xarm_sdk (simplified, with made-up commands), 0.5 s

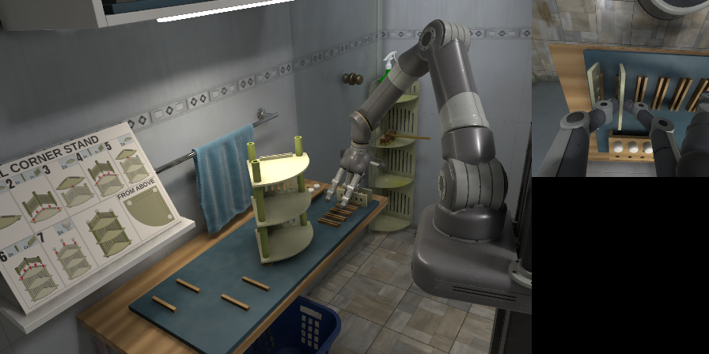R 434 -446 71, 16 -4 -99, 25 97 0, 2, tips 0 -13 177, 30 125 157, 0 12 179, -30 125 157. Base. Camera 100 949 802, 40 -82 -42, -91 -40 -9
arm.set_servo_cartesian([434.3, -445.7, 71.0, -180.0, 9.8, 165.5])
arm.set_gripper_position(12)
arm.move_thumb(0.0, -13.1, 176.9)
arm.move_index(30.3, 124.6, 157.1)
arm.move_middle(0.0, 12.4, 179.4)
arm.move_ring(-30.3, 124.7, 156.9)
base.move(0.0, 0.0, 0.0)

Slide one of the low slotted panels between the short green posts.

arm.set_servo_cartesian([434.2, -444.7, 84.6, -180.0, 9.8, 165.5])
arm.set_gripper_position(0)
arm.move_thumb(0.0, 5.0, 166.9)
arm.move_index(30.3, 111.3, 167.9)
arm.move_middle(0.0, -16.9, 162.8)
arm.move_ring(-30.3, 111.5, 167.4)
